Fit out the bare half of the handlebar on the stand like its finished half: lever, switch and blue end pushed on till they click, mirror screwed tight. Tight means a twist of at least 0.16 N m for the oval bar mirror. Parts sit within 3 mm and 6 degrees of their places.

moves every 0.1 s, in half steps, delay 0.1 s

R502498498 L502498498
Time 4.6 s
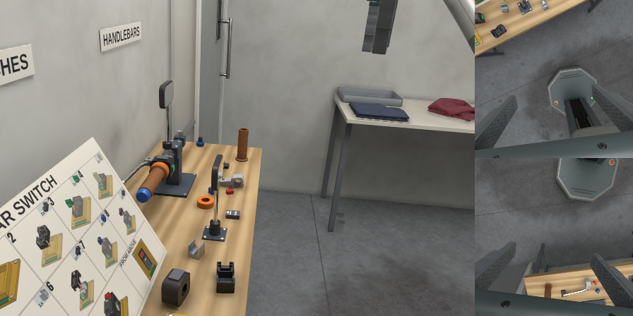C523 R596535547500600500463500407128e667482592 L571524451500600500537500593128e575472367

B503501502
B510504506
B520507513
B530511520
B540515525
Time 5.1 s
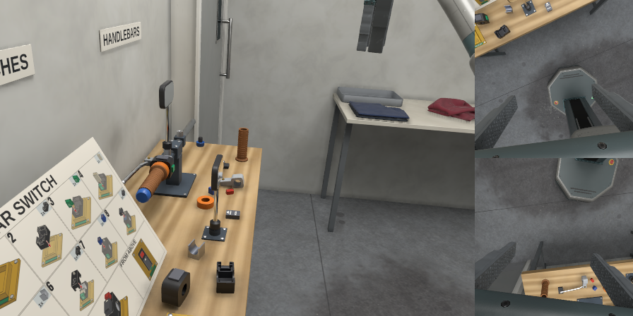C523 R589534545500600500466500406128e660482592 L567523448500600500534500594128e572472366

B547518529
B551520533
B554521536
B555522536
B554522535
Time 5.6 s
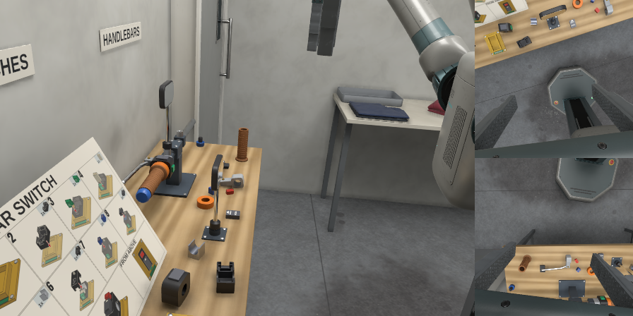C523 R550535533500600500477500403128e619482588 L538524434500600500523500597128e556472354

B551520533
R504498498 B546518531
L506498500 B539515526
B531512521
B522508514
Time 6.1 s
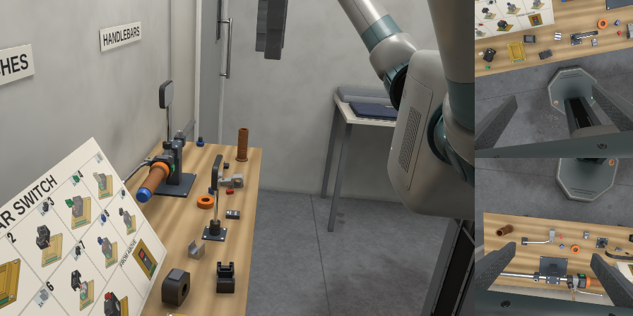C523 R515535517501600500487500401128e576482579 L514524417501600500512500599128e541472339

B511504508
hold
hold
hold
hold
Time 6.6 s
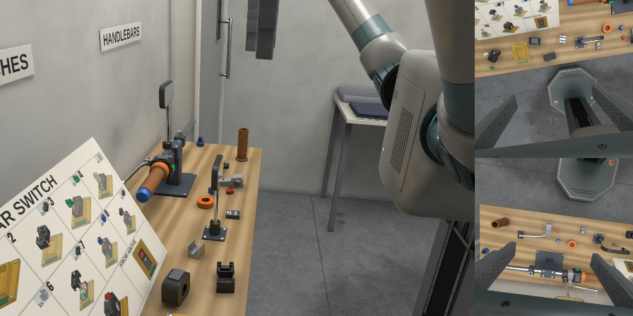C523 R511534514500600500489500401128e566482577 L512523415500600500510500599128e538472335

hold
hold
hold
hold
hold
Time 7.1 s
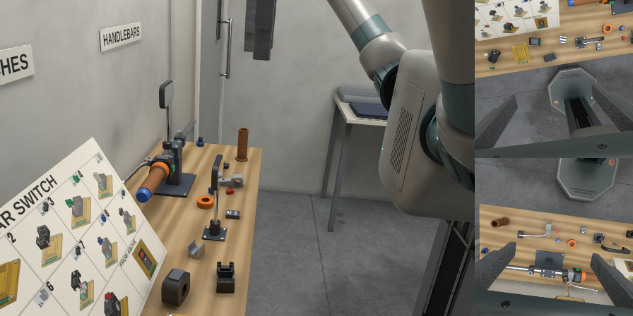C523 R510535514500600500489500401128e566482577 L511524415500600500510500599128e537472336

hold
hold
hold
E490505
E466515
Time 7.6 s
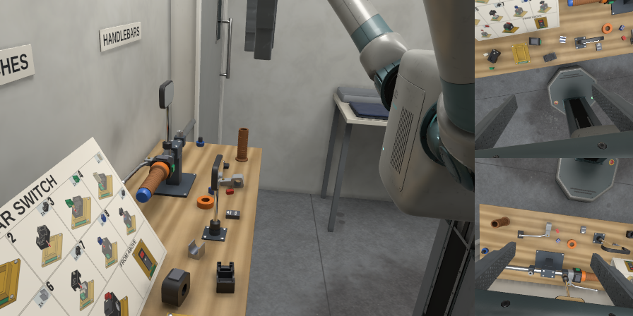C523 R510535514500600500489500401128e566482577 L511524415500600500510500599128e538472335

E438528
E421535
E425534
E449523
hold
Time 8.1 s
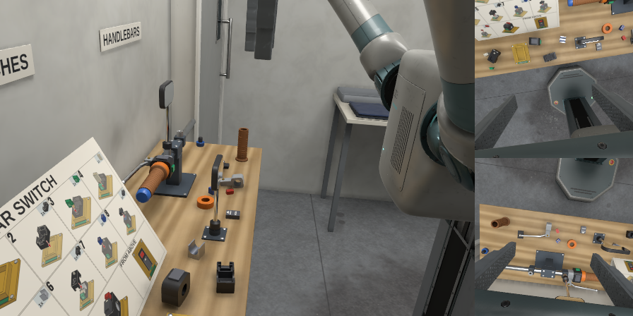C523 R510535514500600500489500401128e566482577 L511524415500600500510500599128e538472335

hold
hold
hold
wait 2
R500526500501514497493 L500514473
R497556503501530497483 L497532444
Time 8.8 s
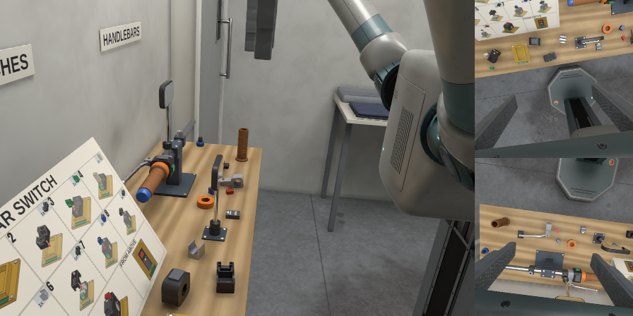C523 R510535514500600500489500401128e566482577 L511524415500600500510500599128e538472335

R491592505503548495500e480518504 L493554412
R489610504504558492490e476520503 L490566394
R487624504506564492500e468520500 L488572384
R489626506506566492493e463524497 L490572382
R487628506506566494500 L490572382
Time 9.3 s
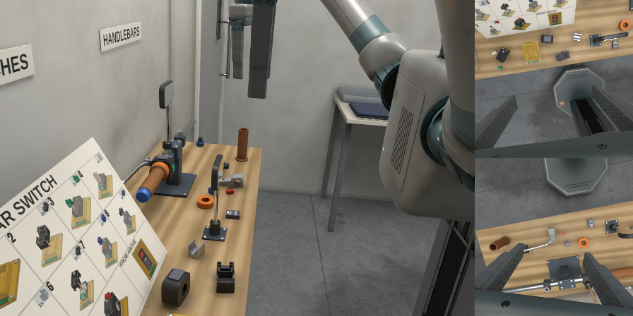C523 R508555516505600502454504411094e562485577 L509536396500600501510499599128e539483320

R488628508506566494495e449548504 L490572383
R488628508509566495500e442558504 L490572383
R488628508509564495497e438574509 L488572384
R488628508509564495500e439574505 L488572384
R486626509511566494500e439582507 L490572383
